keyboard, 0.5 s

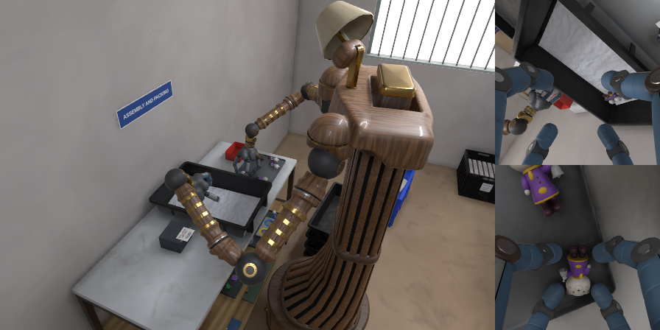R -10 1239 1663, -14 98 -15, -99 -14 -2, 56, tips 0 -38 179, 38 0 179, 0 38 179, -38 0 179. L -189 971 1142, 25 76 60, -38 65 -67, 81, tips 0 51 179, 51 0 179, 0 -50 179, -51 0 179. Base. Camera 2067, 0 58 82, 100 0 0

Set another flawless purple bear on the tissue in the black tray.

R> d1 x24 thumb 0 13 0 index -15 0 -1 middle 0 -14 0 ring 14 1 -1
